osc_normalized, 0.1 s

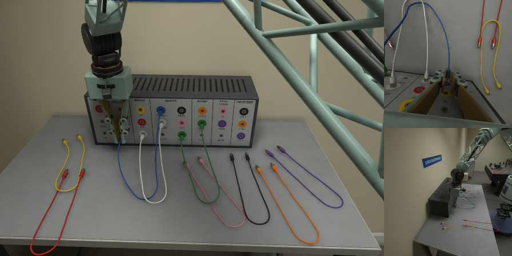R 766 524 73, 4 0 -100, 0 100 0, 12. Base. Camera -8 254 619, 84 2 -55, 3 -100 0

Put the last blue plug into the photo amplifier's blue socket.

[0.010, 0.000, 0.003, 0.000, 0.000, 0.000, 1.00, 0.000, 0.000, 0.000]
